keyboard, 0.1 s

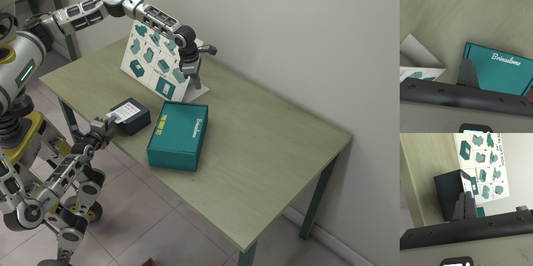R -339 958 1030, 32 14 94, 10 -99 11, 0. L -12 852 1103, 21 98 -3, -15 0 -99, 0. Base. Camera 1818, 0 71 71, 100 1 0

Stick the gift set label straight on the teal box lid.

R> r1 j1 x1
